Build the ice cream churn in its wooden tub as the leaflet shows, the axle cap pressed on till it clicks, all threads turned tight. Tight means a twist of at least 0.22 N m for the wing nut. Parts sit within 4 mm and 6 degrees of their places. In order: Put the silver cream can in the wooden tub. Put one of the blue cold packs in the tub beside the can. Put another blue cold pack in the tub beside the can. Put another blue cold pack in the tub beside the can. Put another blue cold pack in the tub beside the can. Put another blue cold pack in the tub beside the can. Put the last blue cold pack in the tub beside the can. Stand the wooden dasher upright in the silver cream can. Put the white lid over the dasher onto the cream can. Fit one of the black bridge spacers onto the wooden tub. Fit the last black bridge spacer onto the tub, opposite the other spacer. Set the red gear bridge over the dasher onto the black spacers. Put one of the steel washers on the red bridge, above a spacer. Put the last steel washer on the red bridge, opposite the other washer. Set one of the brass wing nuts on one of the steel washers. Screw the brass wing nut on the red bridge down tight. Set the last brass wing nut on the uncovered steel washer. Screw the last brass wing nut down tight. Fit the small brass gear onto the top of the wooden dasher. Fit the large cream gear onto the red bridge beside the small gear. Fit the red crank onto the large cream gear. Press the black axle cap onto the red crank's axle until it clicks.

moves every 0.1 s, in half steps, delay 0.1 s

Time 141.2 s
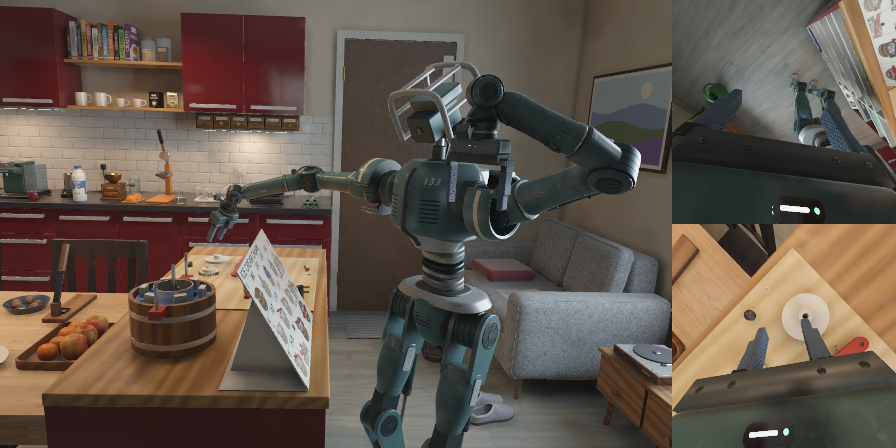C511 R385615729457586527555501584046e479550702 L572535495499600500437499578110e639515495

R496544529504506503500
R501532511
R500516504
hold
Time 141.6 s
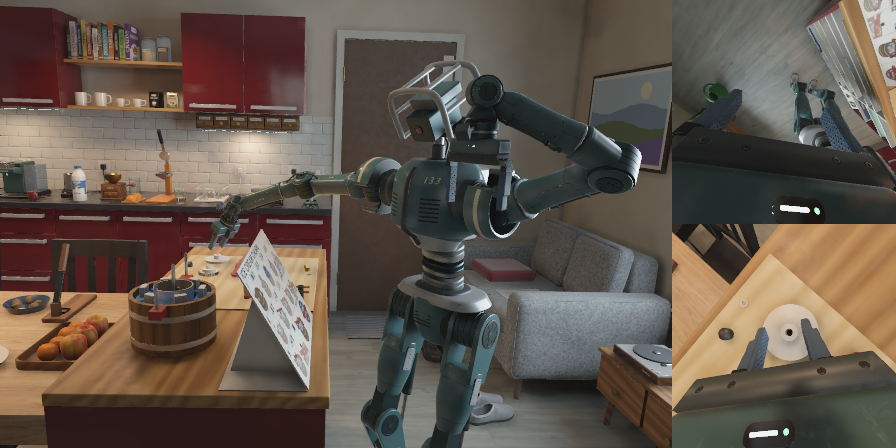C511 R384623735457585531558500581046e477553698 L572535495499600500437499578110e639515495

R499500498
hold
hold
hold
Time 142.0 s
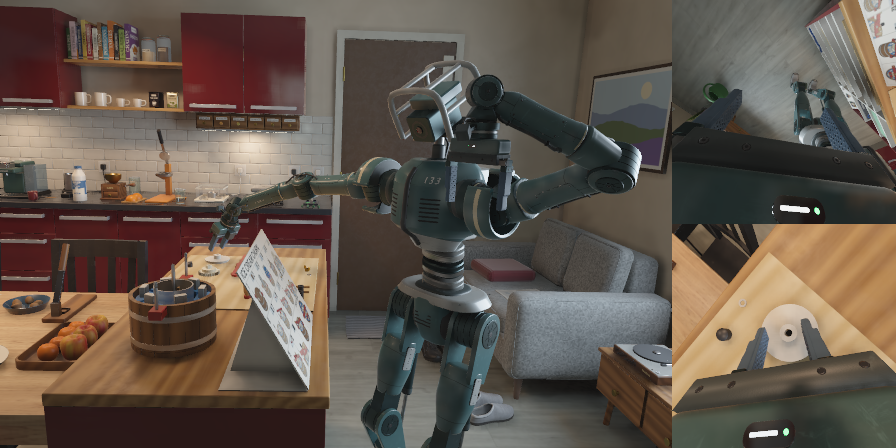C511 R384624735457585531558500582046e476553698 L572535495499600500437499578110e639515495

hold
R501512502
R504526503500502500500
R503532501
R501530502
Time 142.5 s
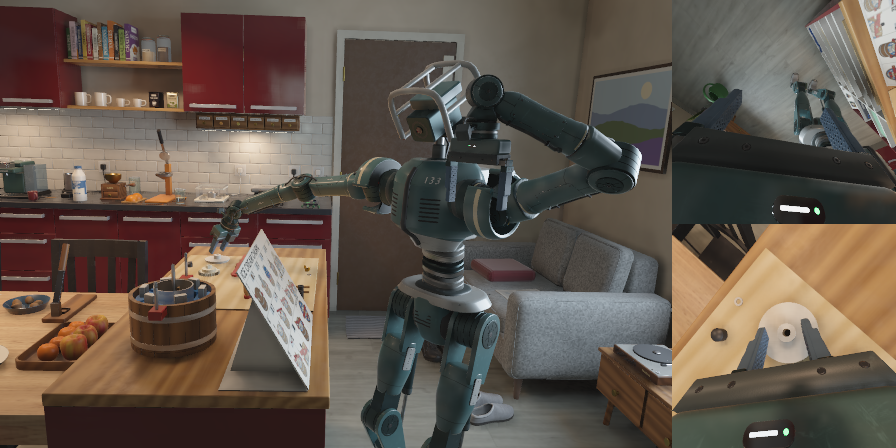C511 R385628735457585531559500581046e475556696 L572535495499600500437499578110e639515495

R500524500
R500516500
hold
hold
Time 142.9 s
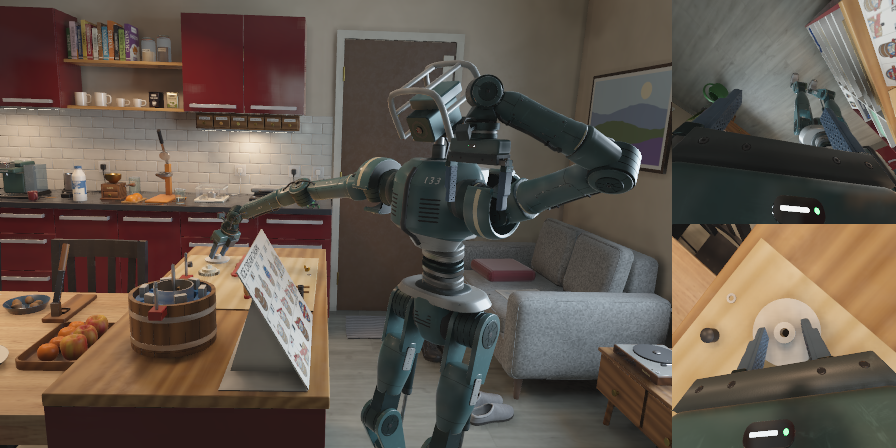C511 R385632735457585531559500581046e474559694 L572535495499600500437499578110e639515495

hold
R500500500500500500468
hold
hold
hold
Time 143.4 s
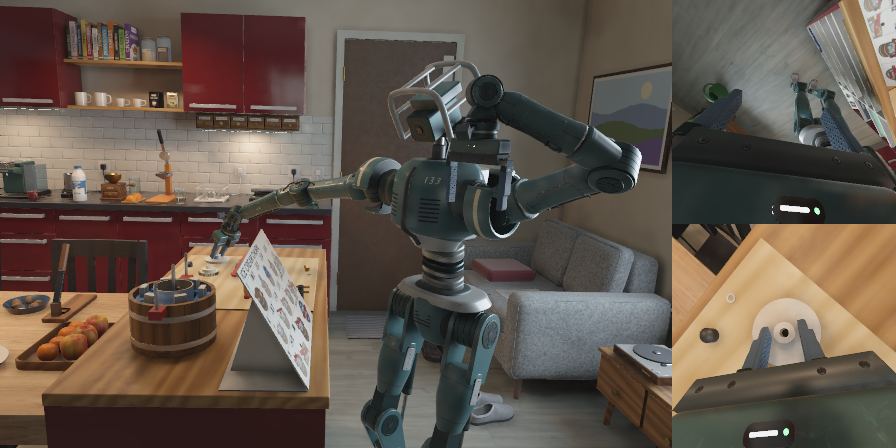C511 R385632735457585531559500581033e474559694 L572535495499600500437499578110e639515495

hold
hold
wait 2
R501476497
R501452488499498498500
